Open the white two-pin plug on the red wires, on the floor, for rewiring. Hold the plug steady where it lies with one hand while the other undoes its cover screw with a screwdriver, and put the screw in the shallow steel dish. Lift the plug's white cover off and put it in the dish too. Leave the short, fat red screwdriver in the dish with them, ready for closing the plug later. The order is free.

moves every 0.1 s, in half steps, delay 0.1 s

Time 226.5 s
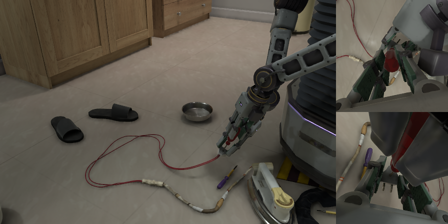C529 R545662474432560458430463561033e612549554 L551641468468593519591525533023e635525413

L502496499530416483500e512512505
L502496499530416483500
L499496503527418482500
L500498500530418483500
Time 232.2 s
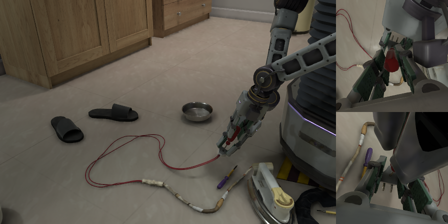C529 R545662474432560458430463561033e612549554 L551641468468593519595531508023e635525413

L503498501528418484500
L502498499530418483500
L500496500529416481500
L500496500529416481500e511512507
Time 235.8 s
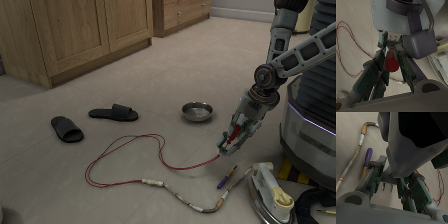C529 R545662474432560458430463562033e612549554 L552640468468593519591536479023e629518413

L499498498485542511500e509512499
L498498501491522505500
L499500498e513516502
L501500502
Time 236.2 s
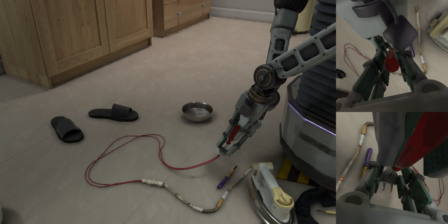C529 R545662474432560458430463562033e612549554 L551641468468593519571537440023e630519413

L504500500501500502500
hold
L504496502
L504496502
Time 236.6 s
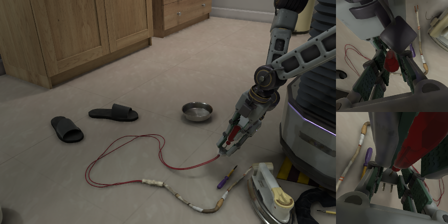C529 R545662474432560458430463561033e612549554 L551641468467593519570537439023e631520413

L504496502
hold
L500498500
hold
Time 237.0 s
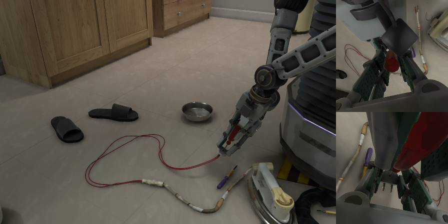C529 R545662474432560458430463562033e612549554 L552641469467593518570537439023e631520413

L499498498
L501496497
hold
hold
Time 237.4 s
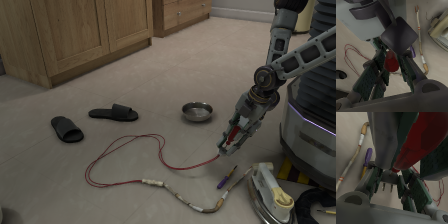C529 R545662474432560458430463562033e612549554 L551641468467593519570537439023e631520413

hold
L500496500512468493500
L498496501522434485500
L500496500527420482500
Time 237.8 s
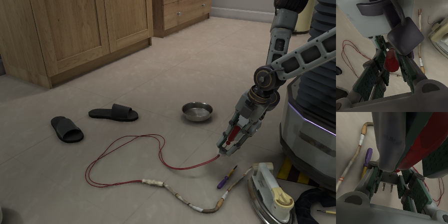C529 R545662474432560458430463561033e612549554 L551641468468593519580537454023e631521413

L502496499528418484500e510512501
L502496499530416483500
L502496499530416483500
L502498499530418483500
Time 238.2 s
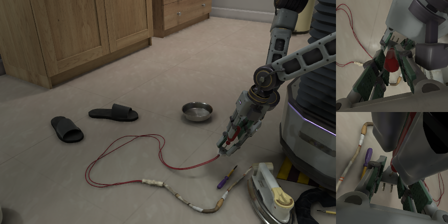C529 R545662474432560458430463561033e612549554 L551641468468593519595531509023e634524413

L503496501528418484500e511514503
L500496500529416481500
L498496501529416481500
L502496499530418483500
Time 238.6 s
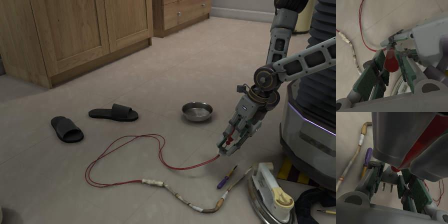C529 R545662474432560458430463562033e612549554 L551641468468593519567508573023e637527413

L500496500528418484500e514514501
L500496500530418483500
L500496500530416483500
L502496499529420486500
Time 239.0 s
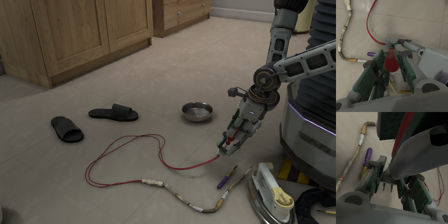C529 R545662474432560458430463562033e612549554 L551641468469593519512484598023e640530414

L499496498527428487500e507506505
L498496501524432486500e498496504
L498494501523434487500e495496503
L501496502521434488500e498498501
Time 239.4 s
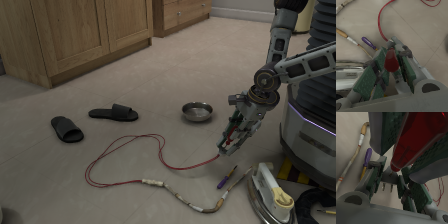C529 R545662474431560458430463562033e612549554 L551641468469593519457468585023e642532414

L500496500524434489500
L500494500518448492500e501500497
L502490499510474497500
L501488497501502502500
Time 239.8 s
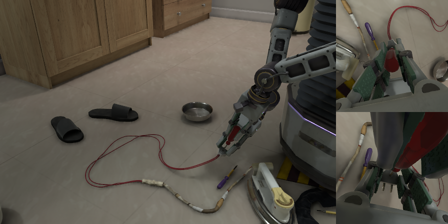C529 R545662474432559458430463562033e612549554 L551641468468593519425463555023e642532414

L503492498491522505500
L503494501484544509500
L504494502476568514500
L502496499473582518500e481482495
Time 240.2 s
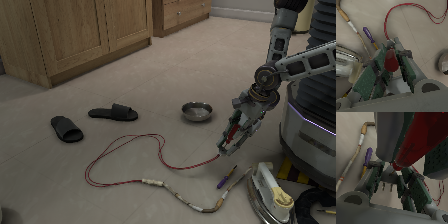C529 R545662474432560458430463562033e612549554 L552640468468593519442465573023e642531412

L502496499472584516500
L502496499470582517500
L504498502471582519500
L503498501471582519500e481482499
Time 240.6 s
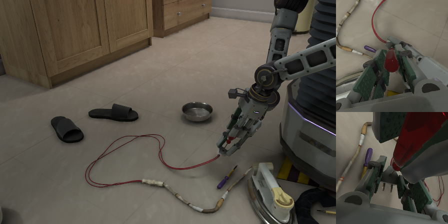C529 R545662474432560458430463562033e612549554 L552640468468593519501481598023e638527411

L501496497472584516500
L501494497472584516500
L502496499470582517500
L503498501471582519500e482484505
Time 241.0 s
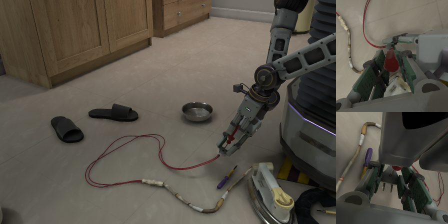C529 R545662474432560458430463562033e612549554 L552640468468593519554501584023e635524410

L503496501471582519500
L501496502470582517500
L501496502470582517500
L499496498472584516500
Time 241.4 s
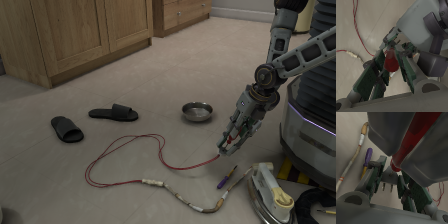C529 R545662474432560458430463562033e612549554 L552640468468593518592527528023e631520411

L502496499472582516500e485484506
L501496497473582518500
L502496499475578517500
L500498500477562513500
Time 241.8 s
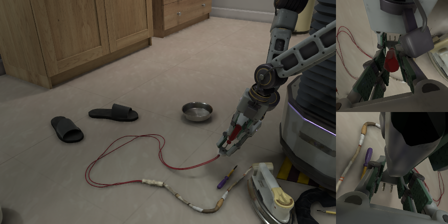C529 R545662474432560458430463562033e612549554 L552640468468593519586537464023e629517412

L498500501484544509500e510514506
L498500501491522505500
L500500500e515518503
L502498503e513516502
